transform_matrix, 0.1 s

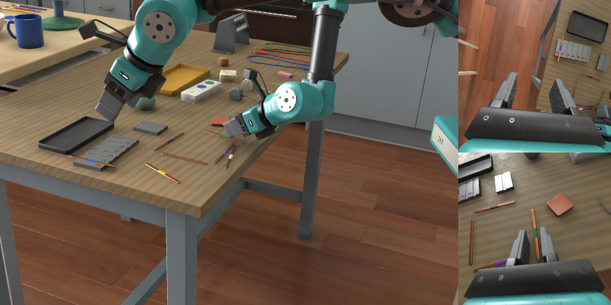R 681 -94 834, 70 -46 -54, -55 -83 0, 22. L 893 214 1008, 48 -20 -85, -34 -94 3, 60. Camera 711 1124 1370, -1 -90 -44, -100 0 4
right matrix: 0.452 -0.553 0.700 0.681 -0.302 -0.833 -0.463 -0.094 0.839 -0.002 -0.544 0.834; gripper: 0.022
left matrix: 0.805 -0.345 0.482 0.893 -0.279 -0.938 -0.204 0.214 0.523 0.030 -0.852 1.008; gripper: 0.060

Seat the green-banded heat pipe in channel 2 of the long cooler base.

right matrix: 0.453 -0.553 0.699 0.681 -0.302 -0.833 -0.463 -0.095 0.839 -0.002 -0.544 0.834
left matrix: 0.827 -0.348 0.442 0.881 -0.300 -0.937 -0.176 0.243 0.475 0.013 -0.880 1.022
